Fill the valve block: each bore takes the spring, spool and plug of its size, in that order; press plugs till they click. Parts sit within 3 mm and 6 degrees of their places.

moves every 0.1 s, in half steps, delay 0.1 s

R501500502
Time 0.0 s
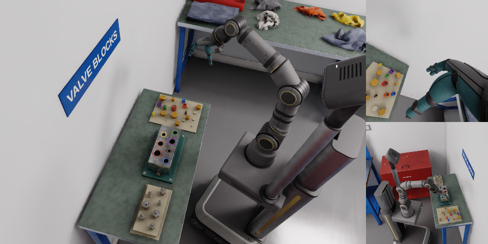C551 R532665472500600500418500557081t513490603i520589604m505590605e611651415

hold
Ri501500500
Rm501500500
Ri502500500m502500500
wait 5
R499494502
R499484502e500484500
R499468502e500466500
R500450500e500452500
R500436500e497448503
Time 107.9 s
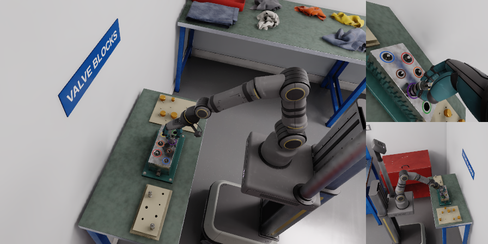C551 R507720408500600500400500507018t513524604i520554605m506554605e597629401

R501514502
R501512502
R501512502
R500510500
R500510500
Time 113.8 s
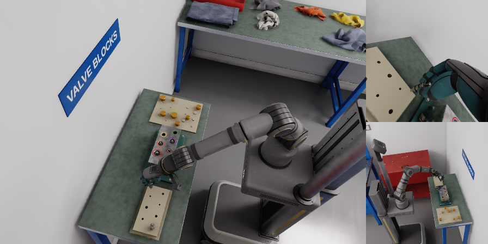C551 R489722359500600500400500507007t513529604i520549605m505549606e584641376

R518442617500502500500
R518448619m500495498
R519456621t500510497
R520464625
R519472628
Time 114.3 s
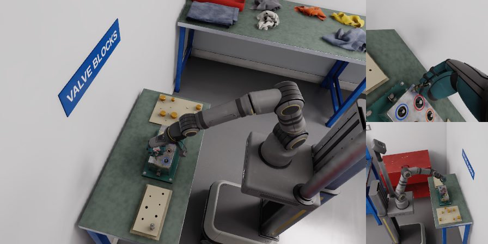C551 R492710383500600500400500508007t513529604i520549605m505549606e591633390

R519480628
R518492626500502500500
R518516609
R514538587
R509552554i499495498m500494497
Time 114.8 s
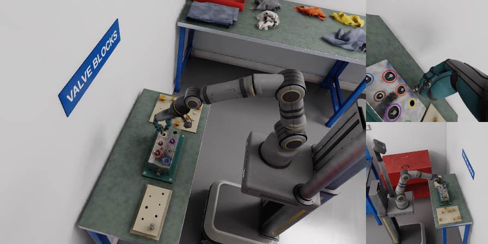C551 R496707410500600500400500509007t513529604i520549605m505549606e594630400

R503552526t500509497
R500534508m500495498
hold
R500504500i500496499
hold
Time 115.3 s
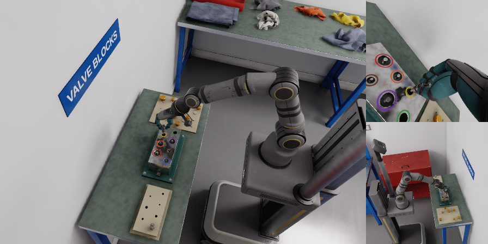C551 R497716417500600500400500509007t513529604i520549605m506549606e591632403

hold
hold
R501500502
R501502502
R499506504
R499510504
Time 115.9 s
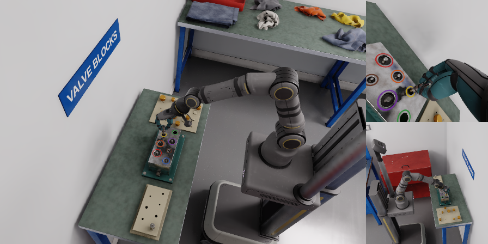C551 R497716417500600500400500509007t513529604i521549605m506549606e591632403

R499512502
R501512502
R501512502
R501514502
R500514500
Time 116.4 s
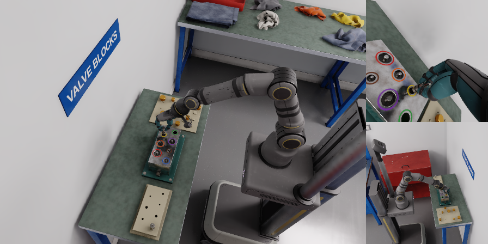C551 R497719417500600500400500509007t513529604i521549605m506549606e590633404

R500514500
R500512500
R500512500
R500514500
R501514502
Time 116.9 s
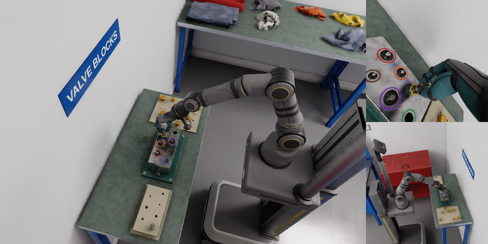C551 R497722417500600500400500509007t513529604i521549605m506549606e589633404

R501514502
R501512502
R500510500t500507498i499497499m500496498
R500506500t500502500i500499500m500499500
Rt500499500i500501500m500501500
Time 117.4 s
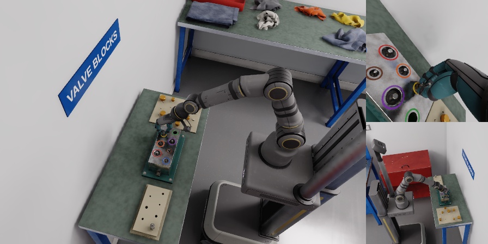C551 R497725417500600500400500509007t513529604i521549605m506549606e588634405

R501502502t500499500i500501500m500501500
R501500502t500498500i500502500m500502500
Rt500498500i500503500m500503500
Rt500497500i500504500m500504500
Rt500498500
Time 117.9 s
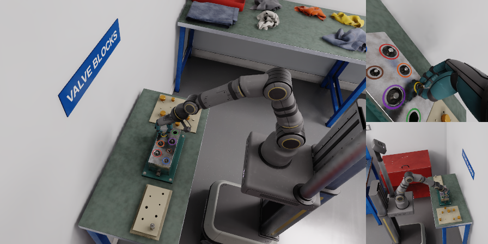C551 R497725417500600500400500509013t513526605i521551605m506551606e587634405

hold
Ri499501500m500501499
hold
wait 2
R500480500
R500460492t500498500i500502500m500502500
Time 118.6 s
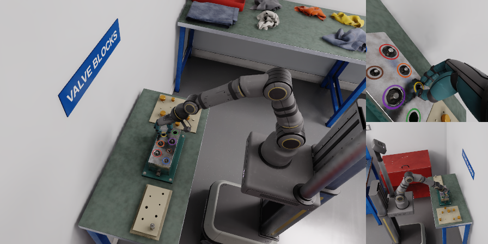C551 R497725417500600500400500509018t513524605i520554605m506555605e587634405

R498450461
R495456429
R494470396
R494484379
R493492369
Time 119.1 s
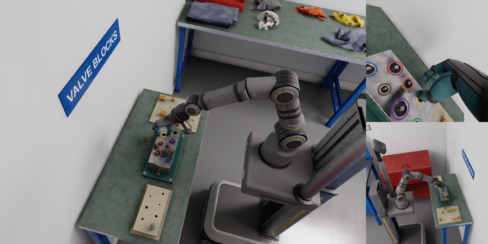C551 R497717407500600500400500509021t513523605i520556605m506557605e591632399

R492496367
R492496367e499512430
R492496367e499516428
R492496365
R492496367
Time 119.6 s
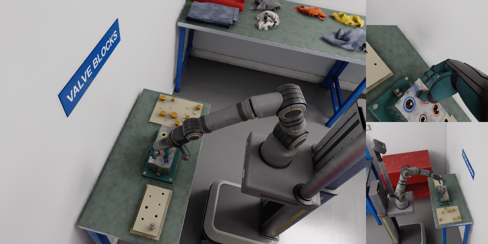C551 R495716378500600500400500509022t513522605i520556605m506557605e591634384

R492496367
R492496367
R494496367
R494498367
R493502369
